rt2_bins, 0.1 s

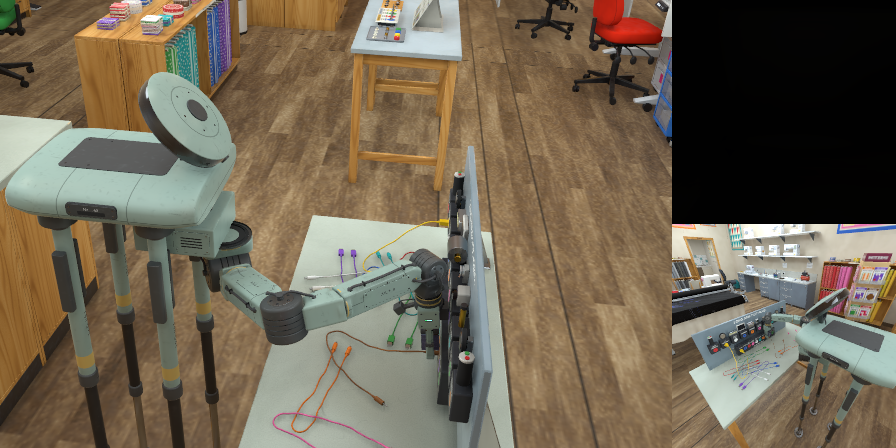R 765 -85 83, 13 0 -99, 1 -100 0, 24. Base. Camera 672 -1475 1259, -10 85 -52, 99 13 3

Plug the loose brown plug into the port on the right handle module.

0 123 128 131 128 129 126 204 128 128 128
